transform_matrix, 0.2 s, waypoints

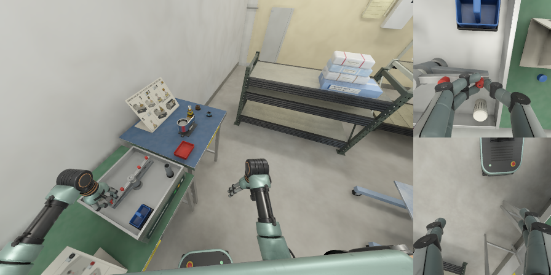R 395 -214 954, 0 0 -100, 0 100 0, 126, tips 0 -75 146, 12 74 147, -12 74 147. L 385 430 973, 1 0 -100, -88 47 -1, 4, tips 0 10 145, 12 -10 146, -12 -11 145. Base. Camera 130 -6 1662, 68 -5 -74, -7 -100 0
right matrix: -1.000 0.000 -0.001 0.395 0.000 1.000 0.000 -0.214 0.001 0.000 -1.000 0.954; gripper: 0.126; thumb: 0.000 -0.075 0.146; index: 0.012 0.074 0.147; middle: -0.012 0.074 0.147
left matrix: -0.474 -0.880 0.009 0.385 -0.880 0.474 0.002 0.430 -0.006 -0.007 -1.000 0.973; gripper: 0.004; thumb: 0.000 0.010 0.145; index: 0.012 -0.010 0.146; middle: -0.012 -0.011 0.145
base: 0.000 0.000 0.000

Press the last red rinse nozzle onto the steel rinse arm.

right matrix: -1.000 0.000 -0.001 0.396 0.000 1.000 0.000 -0.214 0.001 0.000 -1.000 0.954
left matrix: -0.472 -0.882 0.003 0.383 -0.882 0.472 0.001 0.430 -0.002 -0.002 -1.000 0.958; gripper: 0.000; thumb: 0.000 -0.005 0.138; index: 0.012 0.000 0.142; middle: -0.012 -0.001 0.142
base: 0.000 -0.001 0.001
